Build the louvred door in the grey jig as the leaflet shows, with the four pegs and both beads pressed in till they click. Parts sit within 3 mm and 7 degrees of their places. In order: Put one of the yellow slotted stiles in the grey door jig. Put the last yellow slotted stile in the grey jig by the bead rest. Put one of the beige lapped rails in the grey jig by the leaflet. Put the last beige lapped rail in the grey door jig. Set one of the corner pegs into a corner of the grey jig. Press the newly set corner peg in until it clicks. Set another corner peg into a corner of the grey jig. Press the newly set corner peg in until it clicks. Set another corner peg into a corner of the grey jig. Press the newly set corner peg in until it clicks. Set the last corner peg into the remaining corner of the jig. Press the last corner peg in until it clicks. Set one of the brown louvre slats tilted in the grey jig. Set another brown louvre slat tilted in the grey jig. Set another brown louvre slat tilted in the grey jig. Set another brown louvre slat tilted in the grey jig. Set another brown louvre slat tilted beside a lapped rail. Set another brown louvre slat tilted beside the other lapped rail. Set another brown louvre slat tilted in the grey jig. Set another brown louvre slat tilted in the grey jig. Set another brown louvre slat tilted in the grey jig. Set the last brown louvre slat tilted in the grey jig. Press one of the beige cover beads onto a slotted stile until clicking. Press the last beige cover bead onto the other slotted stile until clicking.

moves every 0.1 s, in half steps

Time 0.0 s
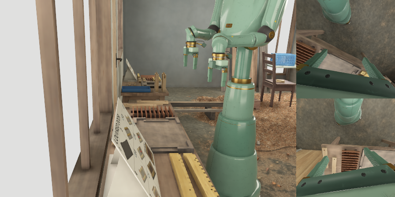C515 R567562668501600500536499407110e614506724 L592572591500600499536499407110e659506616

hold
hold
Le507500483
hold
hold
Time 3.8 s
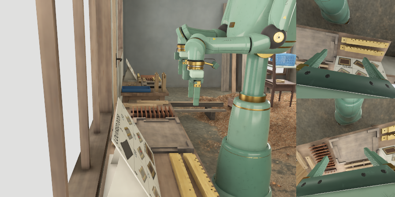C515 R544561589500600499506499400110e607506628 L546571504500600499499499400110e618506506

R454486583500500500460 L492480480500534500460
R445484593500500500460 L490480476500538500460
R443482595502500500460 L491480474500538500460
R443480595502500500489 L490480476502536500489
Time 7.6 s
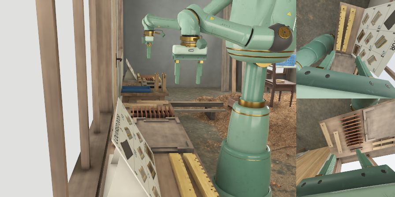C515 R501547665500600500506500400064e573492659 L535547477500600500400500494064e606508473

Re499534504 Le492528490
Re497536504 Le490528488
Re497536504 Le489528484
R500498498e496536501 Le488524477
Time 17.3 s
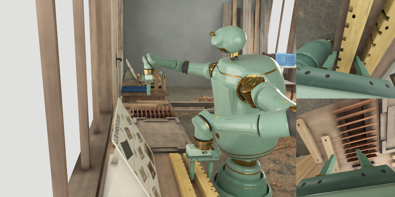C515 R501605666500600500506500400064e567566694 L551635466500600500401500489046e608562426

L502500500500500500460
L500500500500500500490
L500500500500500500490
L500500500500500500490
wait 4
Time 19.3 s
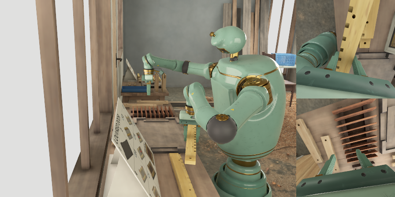C515 R501605666500600501506501400064e567566694 L549620519500600499402500519040e556577449

L494490635502524500500e398504631
L492490635502526500500e417506637
L482492635502530500500e437508637
L471494631502534500500e455508630
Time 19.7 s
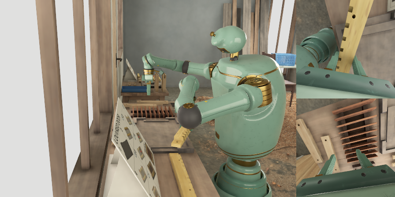C515 R501605666500600501506501400064e567566694 L547619548500600498408500538040e537577479

L450492623504544501500e473518619
L432494611504552501500e488528606
L424496589504558499500e500532587
L426498565504560501500
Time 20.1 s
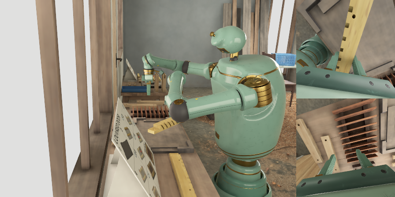C515 R501605666500600500506500400064e567566694 L534618572501600499428501570040e534581503

L443498542504564503500e505518546
L463500525502566502500e505510529
L479500512502566500500e503504515
L493498507502566500500e503506507
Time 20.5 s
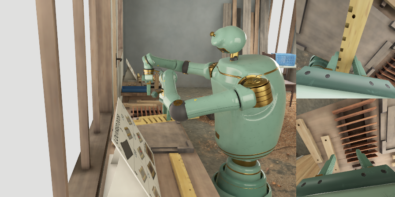C515 R501605666500600500506500400064e567566694 L525618579500600500470500595040e535584511

L502498500502566500500e500500498
L509500498500566500500
L513498494500566500500e498498491
L520498492500566500500e498500487
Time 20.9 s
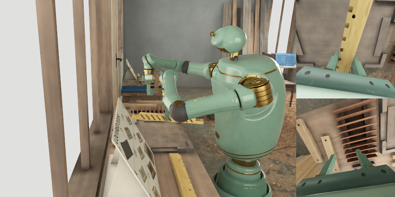C515 R501605666500600500506500400064e567566694 L527618579500600500520500598040e535584510

L522498490500566500500e497496485
L527498489500566498500e499498485
L527498489500566500500e499496485
L527498487500566500500e500502488
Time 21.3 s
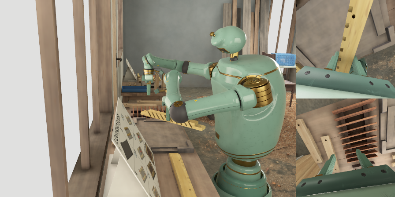C515 R501605666500600500506500400064e567566694 L532618576500600500565500576040e535584508

L527498487500564500500e500502488
L529498489500564498500e500502488
L527502489500564500500e500500490
L527508489500562500500e502504488
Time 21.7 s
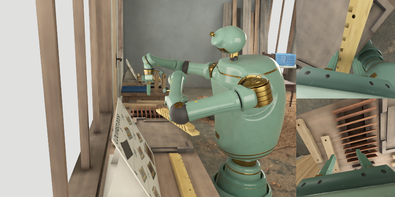C515 R501605666500600500506500400064e567566694 L538618574500600501593500536040e535585505

L522520492500550500500e508520491
L516534493500536500500e511530494
L509538496500520500500e509526494
L504532499e509522496
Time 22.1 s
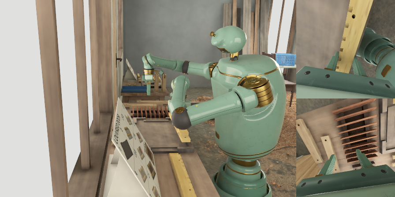C515 R501605666500600500506500400064e567566694 L541625572500600501600500508040e537590503

L502518500e506514499
Le502504498
L500498500500500500500
hold
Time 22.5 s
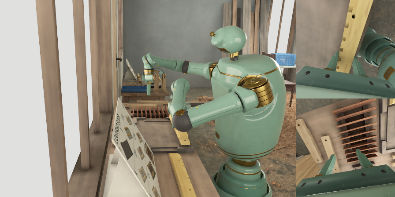C515 R501605666500600500506500400064e567566694 L541627572500600501600500508040e538592503

hold
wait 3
L496498499
L494498499500502502500
L496504499
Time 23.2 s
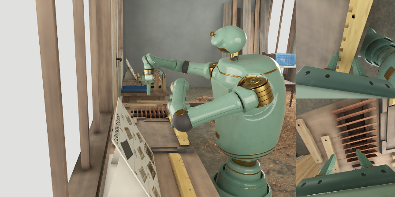C515 R501605666500600500506500400064e567566694 L540628572500600500600500507040e538592503

L500510500
L502514498
L502516498
L500514500
